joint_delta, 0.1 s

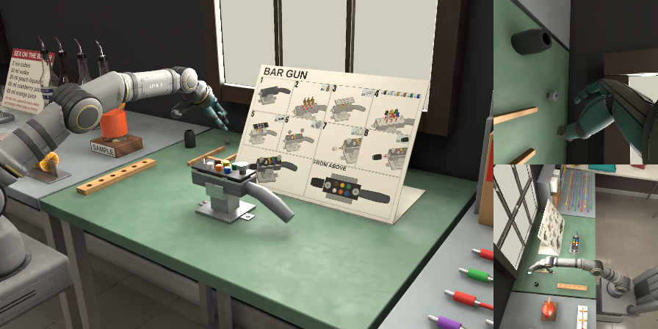R joints 15 54 23 44 -18 34 -46, 744 -59 854, 35 -43 -83, 81 59 4, 32, tips 13 8 105, 13 70 105, 6 36 62. Torso joints 365. Base. Camera -295 -983 1284, 72 59 -37, 62 -78 -5

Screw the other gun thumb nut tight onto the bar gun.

R465594524398480492395499t500500500i500500500m500500500 B500500500
